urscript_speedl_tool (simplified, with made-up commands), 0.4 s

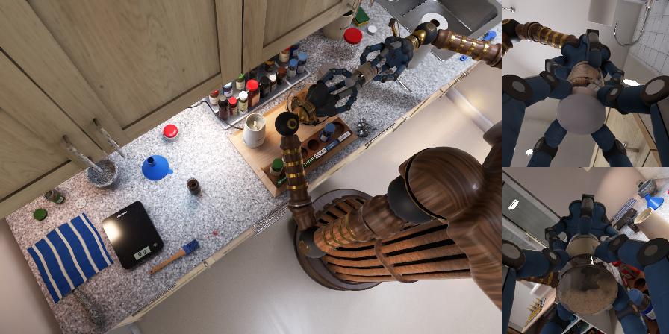R 468 997 731, -80 0 -60, 4 100 -6, 50, tips 0 -37 178, 37 -10 179, 14 33 177, -30 8 175. L 382 993 672, 81 1 59, -34 82 45, 47, tips 0 31 177, 37 4 180, 8 -35 177, -28 -5 175. Base. Camera 1333, 3 94 34, 100 -3 0

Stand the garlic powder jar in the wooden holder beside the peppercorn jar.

right: speedl(in_tool([0.000, 0.000, 0.000, 0.00, 0.00, 0.00]), a=5)
right: rq_move(144)
right: set_thumb([0.000, -0.088, 0.028])
right: set_index([0.124, 0.005, 0.046])
right: set_middle([-0.007, 0.130, 0.048])
right: set_ring([-0.120, -0.003, 0.043])
left: speedl(in_tool([0.000, 0.000, 0.000, 0.00, 0.00, 0.00]), a=5)
left: rq_move(214)
left: set_thumb([0.000, 0.000, -0.002])
left: set_index([0.000, -0.005, -0.002])
left: set_middle([-0.006, 0.000, 0.000])
left: set_ring([0.000, 0.008, 0.002])
set_base([0.000, 0.000, 0.000])
